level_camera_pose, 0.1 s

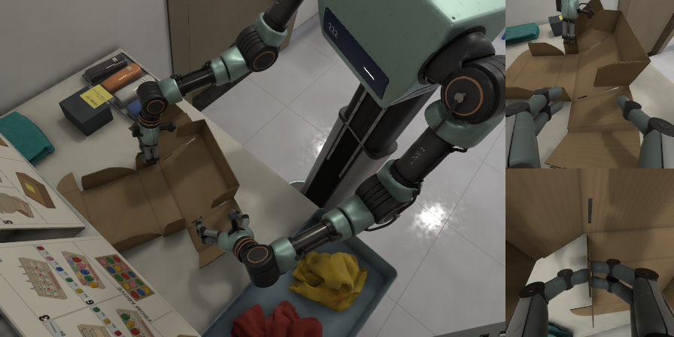R -213 1021 624, -17 97 -20, 47 -10 -88, 0, tips 0 -8 128, 12 7 130, -12 7 130. L 22 937 388, -42 59 69, 89 10 45, 79, tips 0 49 145, 12 -48 146, -12 -48 146. Base. Camera 1080, 11 86 51, 99 -12 0
R447755406483597480547490412000t500500500i500500500m500500500 L505734347458559569589510545079t500500500i500500500m500500500 B500500500

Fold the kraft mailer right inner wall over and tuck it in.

R447755406484597480547490412000t500511493i500491495m500491495 L504741349458559569589510546079
